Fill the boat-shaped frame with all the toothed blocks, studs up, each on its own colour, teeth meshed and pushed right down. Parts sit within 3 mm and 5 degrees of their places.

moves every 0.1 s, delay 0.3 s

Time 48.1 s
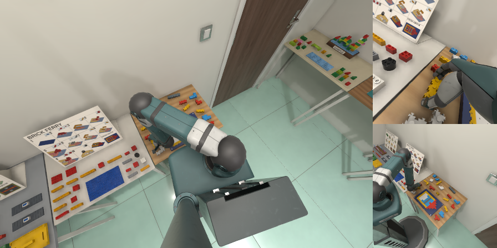C564 R438740327482597484433499574065t515506624i521587625m504587625e459602323

R500500500500500500500t500501500i500498500m500499500
Rt500502500i500497500
Ri500498500
R500500500t500500499i500501500m500501500
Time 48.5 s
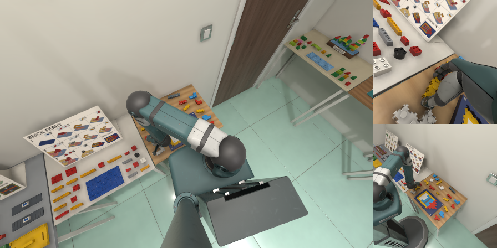C564 R438740327491599490423499564064t515507625i521585625m504587625e459600322

Rt500498499i500503500m500502500
Rt500497500i500504500
Rm500502500
Rm500501500
hold
Rt501505500i500493500m500492500
hold
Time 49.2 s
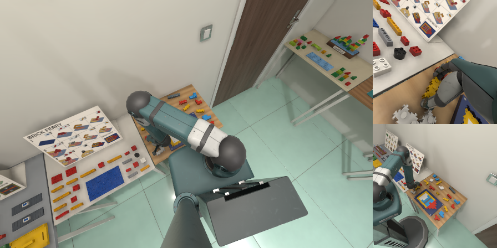C564 R438740327490599490423499564070t515504625i521589625m504589625e459600322

Rm500492500
Rt500504499i500497500m500492499
Rt500507499i500496500m500492499
Rt500509499m500491498
Rt501513500i500496501m500491499
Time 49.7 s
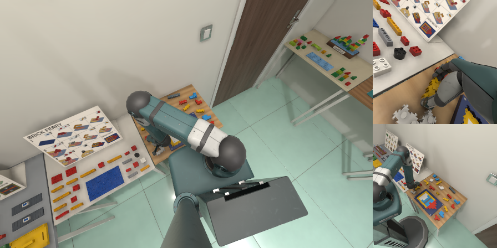C564 R438740327490599490423499564062t516506624i521584625m504583626e459600322

Rt501516500
Rt500515500i500498500m501491498
hold
hold
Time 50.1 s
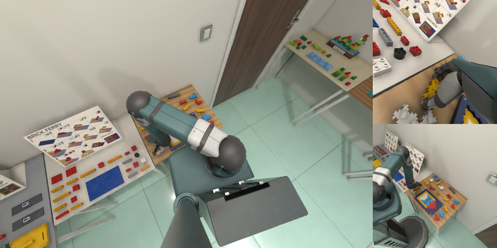C564 R438740327490599490423499564060t517507624i521582626m503582626e459600322

R502491501
R505483505500502500500
R516481517500506500500
R530485529500511500500
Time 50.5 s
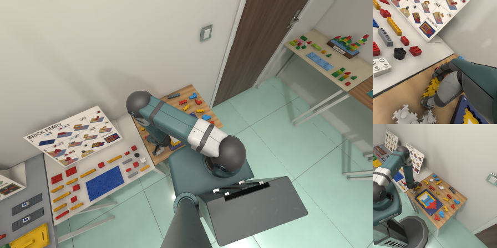C564 R439738327491599490423499564060t517507624i522583626m504582625e459599322

R538490538500514500500
R540494540500515500500
R535497535500513499500
R527498527500510499500
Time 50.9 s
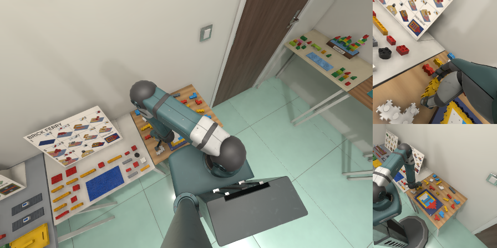C564 R449732338489599491433499574060t517507624i522583626m504582625e466593331

R516499516500506500500
hold
hold
hold
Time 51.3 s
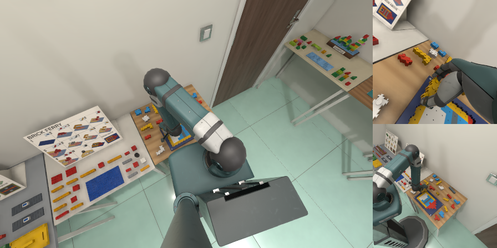C564 R460731349488599493445500584060t517507624i522583626m504582625e475592341

hold
hold
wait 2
R500507500
R500514500501499500500
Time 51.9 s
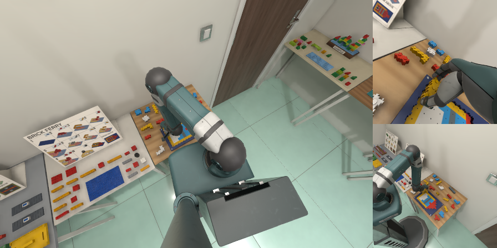C564 R460731349488599493445500584060t517507624i522583626m504582625e475592341

R500513500
R501506500
R500501501
R500501501
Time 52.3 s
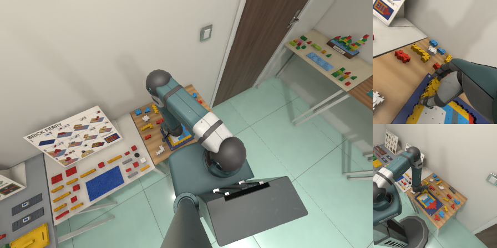C564 R460735349488599493445499583060t517507624i522583626m504582625e475597342

hold
R500501500
R500501499
hold
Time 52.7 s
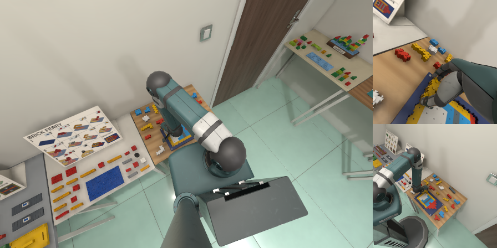C564 R460736349488599494445499583060t517507624i522583626m504582625e475597342

R501500499
R501501500
R501503500
R500504500
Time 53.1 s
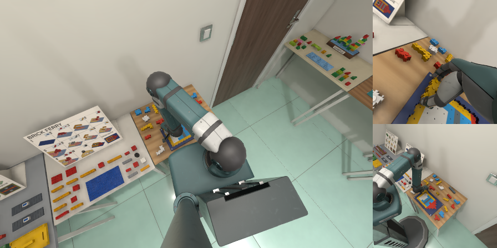C564 R460736349488599494445499583060t517507624i522583626m504582625e475598342

R500504500
R500504500
hold
hold
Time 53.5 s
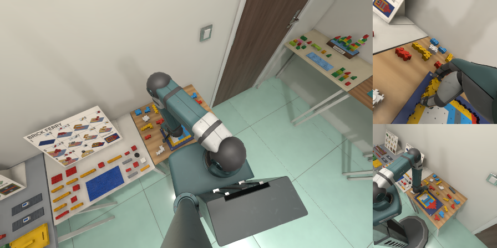C564 R460737349488599494445499583060t517507624i522583626m504582625e475599342

Rt497503500i499500500
Rt497505500
Rt498505500m500493498
Rt499502500m500498500
Rt501500500i501501500m500502500
Rt500498500i501503500m500504500
Rt500495500i501505500m500505500
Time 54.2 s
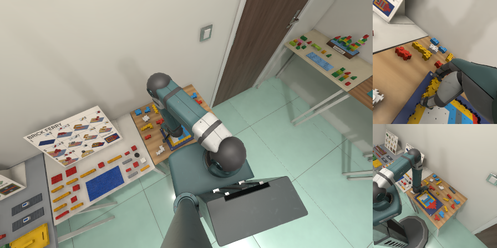C564 R460738349488599494445499583063t517506624i521584626m504583625e475599342

Rt499493500i500508500m500510500
Rt498496500m500511501
Rm501510501
R500498500t499501500i499501500m501507500
R500490500
R499481499498501500500m500499500
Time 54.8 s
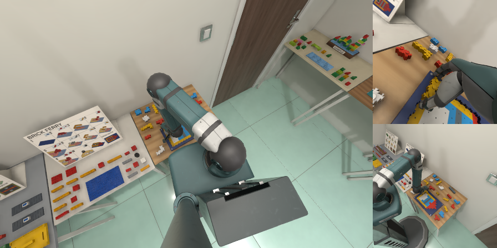C564 R460738349488599494445499583076t516500624i522592626m504592625e475599342

R501481492493507501500m499496500
R503487486488513503500
R503493482485517504500m500497500
R502497483486516503500
